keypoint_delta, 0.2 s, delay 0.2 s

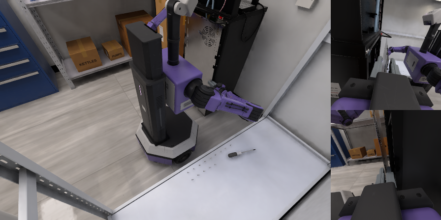R 343 843 1018, -51 0 86, 86 -5 51, 8. L 158 422 1296, 51 -1 -86, -86 5 -51, 23. Base. Camera 1312, -2 76 65, 100 3 0

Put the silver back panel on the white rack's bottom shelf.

R501498502507500503494500495 L501499501520498512480500488
